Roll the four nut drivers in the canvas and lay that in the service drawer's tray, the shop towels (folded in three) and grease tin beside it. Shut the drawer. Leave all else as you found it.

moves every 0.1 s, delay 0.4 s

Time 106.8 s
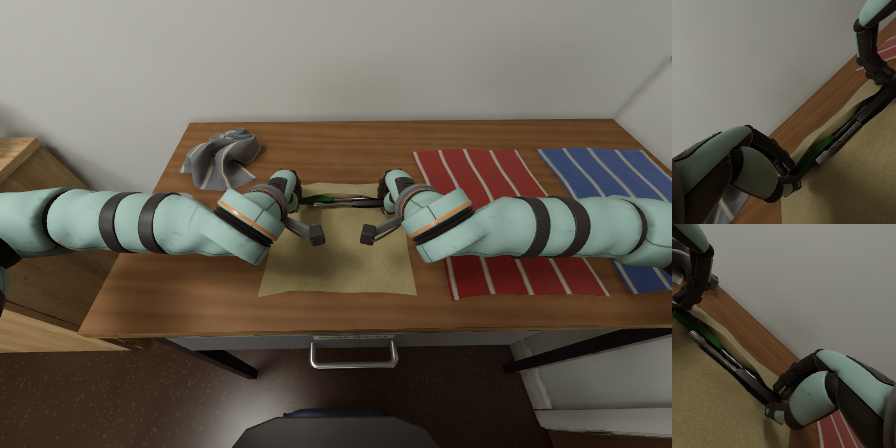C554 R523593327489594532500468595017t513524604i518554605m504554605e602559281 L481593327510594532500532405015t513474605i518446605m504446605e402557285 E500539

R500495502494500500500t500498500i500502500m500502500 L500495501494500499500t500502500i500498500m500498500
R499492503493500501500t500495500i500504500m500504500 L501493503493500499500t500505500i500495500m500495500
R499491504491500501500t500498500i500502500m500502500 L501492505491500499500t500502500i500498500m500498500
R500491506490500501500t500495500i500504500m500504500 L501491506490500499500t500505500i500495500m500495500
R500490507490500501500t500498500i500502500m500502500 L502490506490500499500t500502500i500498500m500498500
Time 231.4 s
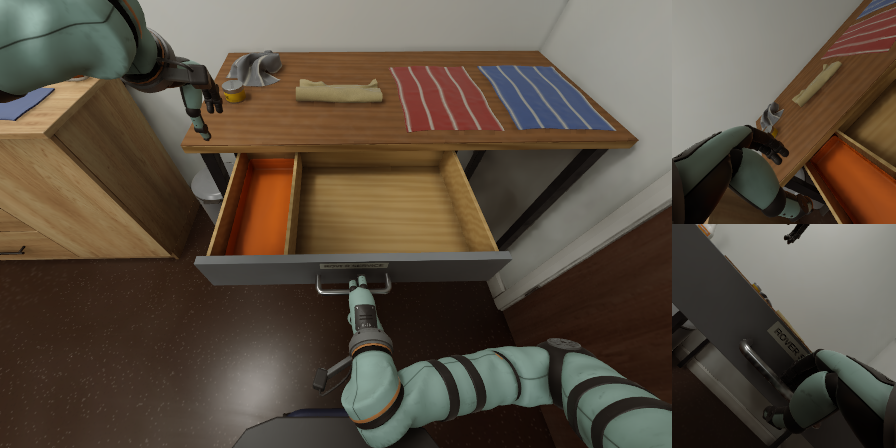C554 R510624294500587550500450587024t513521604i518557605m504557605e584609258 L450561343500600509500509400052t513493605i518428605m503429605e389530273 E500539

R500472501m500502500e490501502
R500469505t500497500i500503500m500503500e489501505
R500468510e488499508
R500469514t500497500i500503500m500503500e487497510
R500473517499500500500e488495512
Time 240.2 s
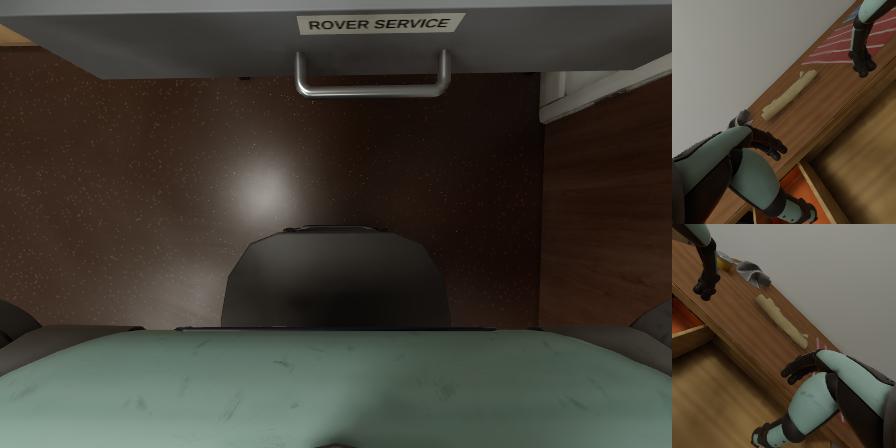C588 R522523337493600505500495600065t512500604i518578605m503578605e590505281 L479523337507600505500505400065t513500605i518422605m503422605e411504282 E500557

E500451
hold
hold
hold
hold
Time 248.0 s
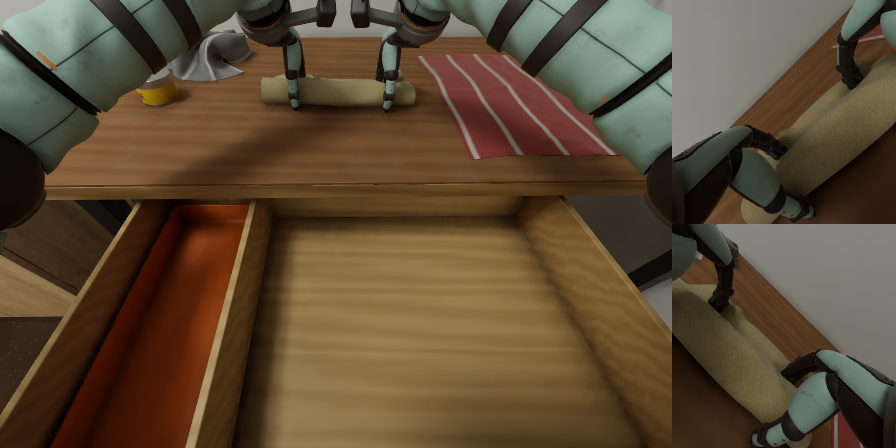C551 R520550358493600501501499600066t513501605i518579605m503580605e569528278 L484550359507600502500502400062t513497605i518423606m503421605e435527279 E500521

Rt500505500i500496500 Lt500489497i500509498m500509499
Rt500515500i500490500m500494500 Lt500493498i500508498m500510499
Rt501519499i500488500m500493500 Lt500496499i500506499m500509500
Rt501518497i500487499m500491499 Lt500501500i500502500m500504500
Ri500490498m500491499 Lt500506501i500497501m500498501
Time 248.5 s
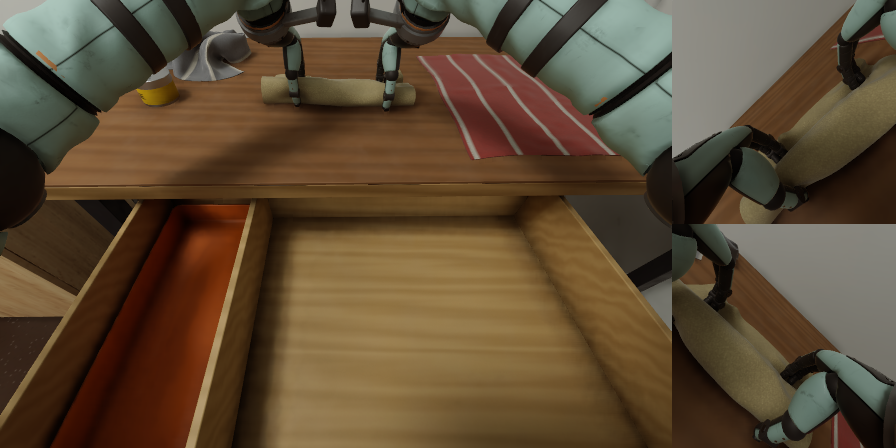C551 R520550358493600501501499600059t513504604i518575605m503577605e569528278 L484550359507600501500501400038t513482605i518433606m504430605e435527279 E500521

Rt500506499i500492499m500493500 Lt499511501i500493501m500493501
Rt500501500m500495500 Lt499512501i500492501m500492501
Rt500499501i500498501 Li500494500m500493500
Ri500499500 Lm500495500
Rt499499500 Lm500496500
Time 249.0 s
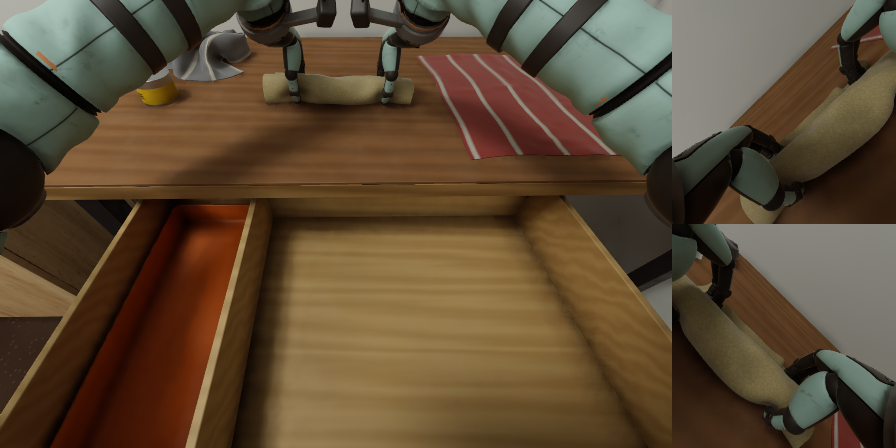C551 R520550358493600501501499600027t514524603i518561604m503565604e569528278 L484550359507600502500502400030t513480604i518438605m504438605e435527279 E500521

Rm500499501
Rt500499500 Lt500499500i500501500m500501500
Rt500496501i500503501m500501501 Lt501493500i500503500m500502500
Rt500493501i500505501m500503501 Lt500497500i500502500
Rt500493500i500506500m500504500 Lm500501500
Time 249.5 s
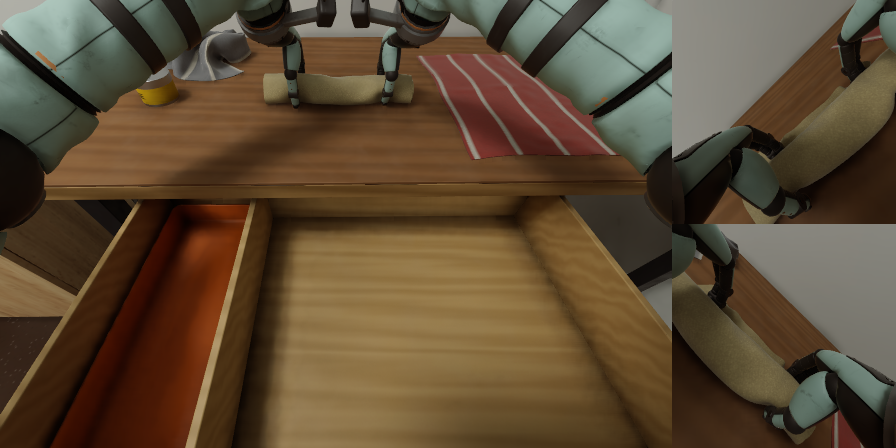C551 R520550358493600501501499600027t513521604i518559605m503562604e569528278 L484550359507600502500502400048t512491605i518430606m504429605e435527279 E500521

Rt500495500m500504500 Lt501492499i500506499m500504500
Rm500504500 Lt501485497i500511498m500506499
Lt501482496i500512498m500507499
Lt499506501i500497501m500501501
Rt500502500m500501500 Lt499508502i500497501m500502501
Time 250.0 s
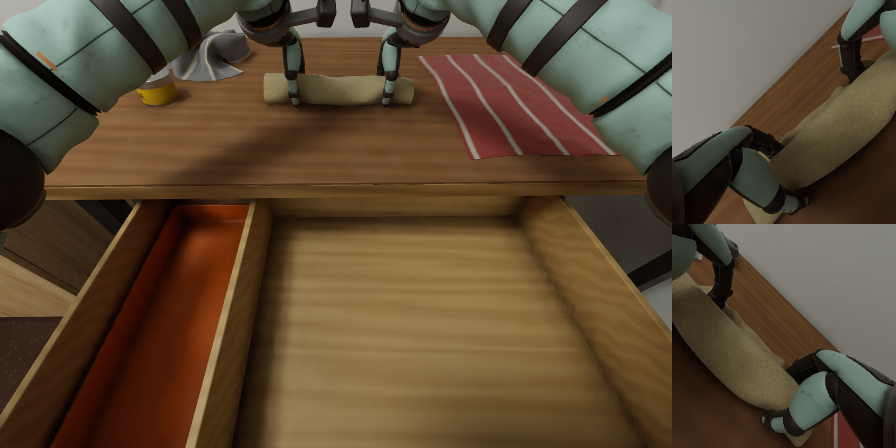C551 R520550358493600501501499600037t513515604i518564605m503564605e569528278 L484550359507600502500502400043t513487605i518433606m504431605e435527279 E500521

Rt500507499i500496500m500498500 Lt500502501i500501500m500500501
Rt501515498i500491499m500495499 Lt500502500i500501500m500502500
Rt501520496i500487498m500493499 Li500499500
Rt501517496i500489498m500493499 Lt500499500i500499500m500501500
Rt501513496i500491498m500493499 Lt501494500i500503500m500502500
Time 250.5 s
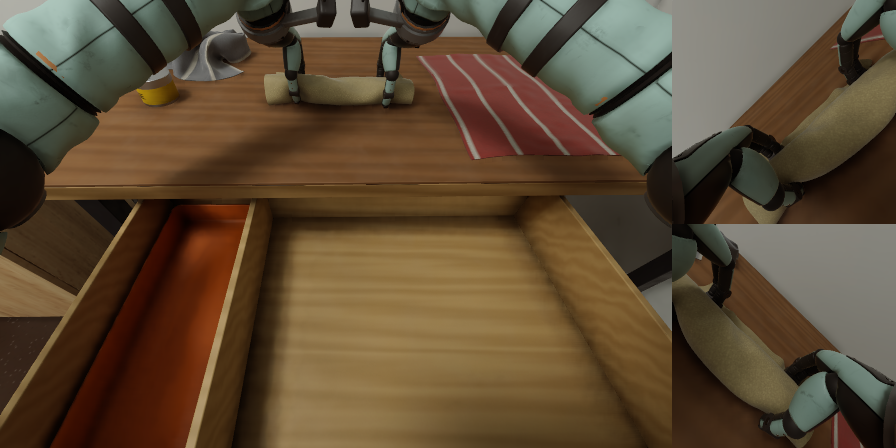C551 R520550358493600501501499600039t513514604i518566605m503566605e569528278 L484550359507600502500502400032t512482604i518438605m504437605e435527279 E500521

Rt501507498i500493499 Lt501487498i500508499m500503499
Rt501503500i500496500m500497500 Lt501483496i500511498m500505499
Rt501502500 Li500510498m500506499
Rt500501500i499498500 Lt501492498i500506499m500504500
Rt500501500i500499500m500498500 Lt501496499i499504499
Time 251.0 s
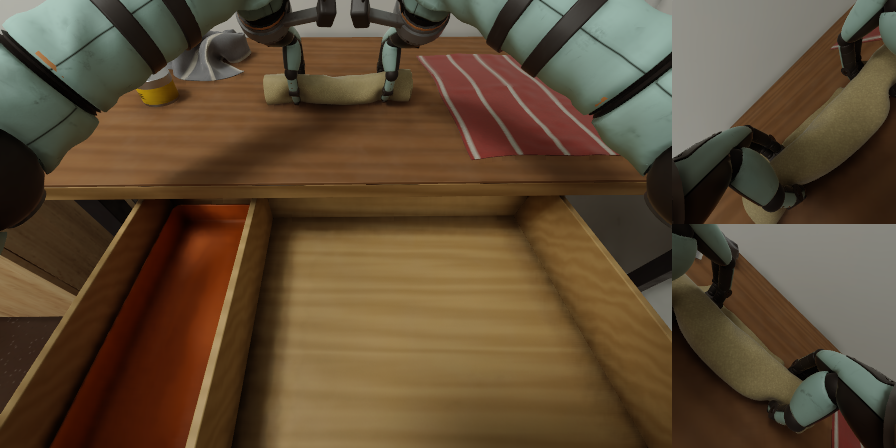C551 R520550358493600501501499600017t513528602i518557604m503559604e569528278 L484550359507600502500502400027t513479604i518440605m504438605e435527279 E500521

Rt500500501 Lt501498500i499503500m500502500
Rt500499500i500500501 Lt501499500i500502500
Rt500499500m500499500 Lt501500500i500501500
hold
Lt500501501
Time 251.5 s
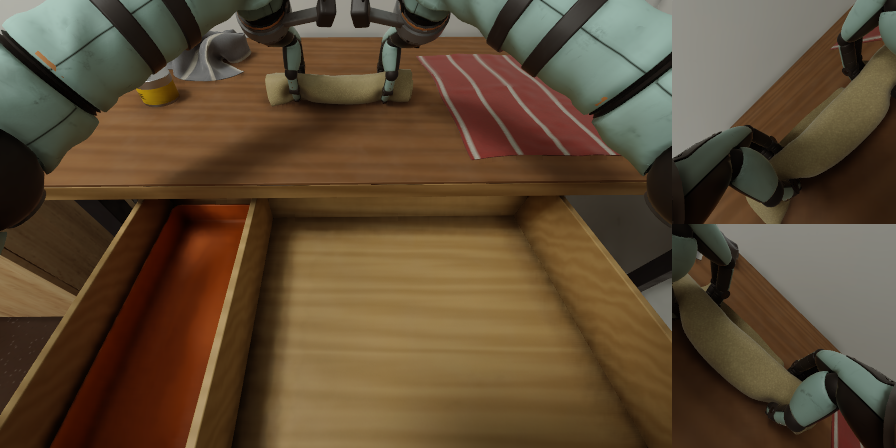C551 R520550358493600501501499600019t513526603i518556605m503558605e569528278 L484550359507600502500502400018t513473603i518444605m504441605e435527279 E500521

Ri500500499 Lm500501500
Li500499500
Li500500501
hold
Rt500499500 Li500501500m500501500
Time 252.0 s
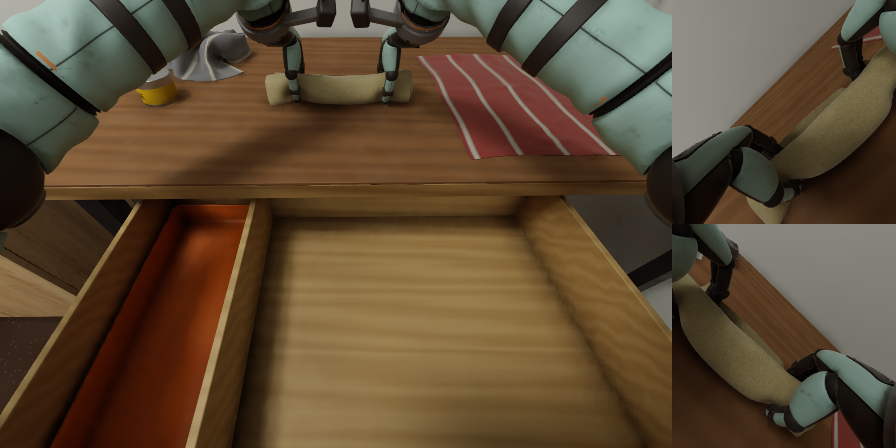C551 R520550358493600501501499600020t513524604i518556606m503557605e569528278 L484550359507600502500502400020t513475604i518444605m504441605e435527279 E500521

Li500502499m500502500
hold
hold
hold
Rt500503500i500499500m500499500
